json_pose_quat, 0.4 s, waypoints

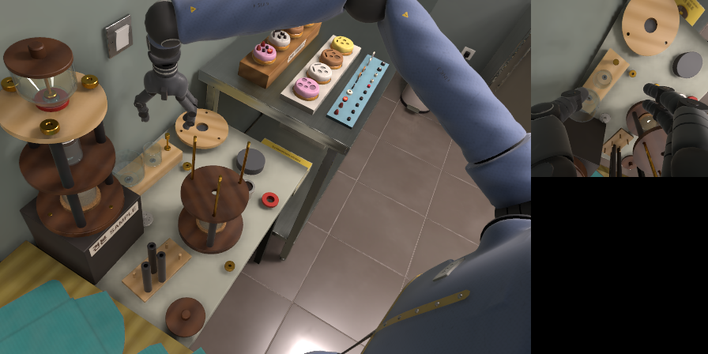R 945 -44 979, 3 -7 -100, -74 -67 3, 92, tips 0 -64 177, 15 49 178, -15 52 178. Camera 298 517 1816, 29 -56 -77, -75 -64 18
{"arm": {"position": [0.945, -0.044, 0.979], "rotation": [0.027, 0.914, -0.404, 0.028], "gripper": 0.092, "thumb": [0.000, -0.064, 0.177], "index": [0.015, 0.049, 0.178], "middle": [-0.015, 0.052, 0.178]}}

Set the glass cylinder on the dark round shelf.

{"arm": {"position": [0.980, -0.010, 0.903], "rotation": [0.032, 0.921, -0.385, 0.044], "gripper": 0.071, "thumb": [0.000, -0.049, 0.177], "index": [0.015, 0.044, 0.178], "middle": [-0.015, 0.045, 0.178]}}
